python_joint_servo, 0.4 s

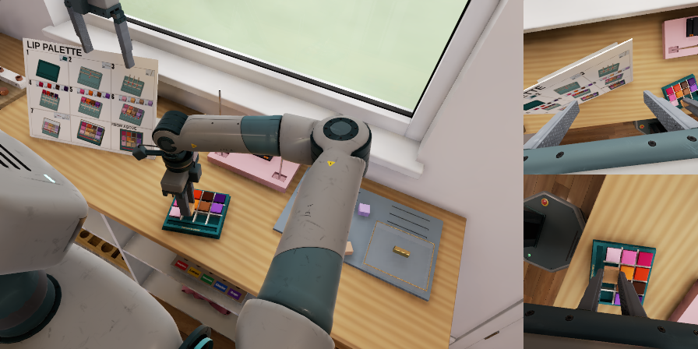R joints 94 -2 -101 104 -89 79 -2, 446 133 63, 0 0 -100, 95 30 0, 28. L joints 117 57 -97 85 -77 106 -151, 605 458 317, 0 0 -100, 0 -100 0, 128. Torso joints 650. Base. Camera 42 -243 813, 60 26 -76, 45 -89 6
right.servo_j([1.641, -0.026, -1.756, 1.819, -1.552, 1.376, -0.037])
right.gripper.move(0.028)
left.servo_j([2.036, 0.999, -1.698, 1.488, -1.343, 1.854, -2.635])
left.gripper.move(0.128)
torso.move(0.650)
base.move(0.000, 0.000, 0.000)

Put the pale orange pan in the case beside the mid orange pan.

right.servo_j([1.633, -0.028, -1.762, 1.820, -1.564, 1.369, -0.034])
right.gripper.move(0.000)
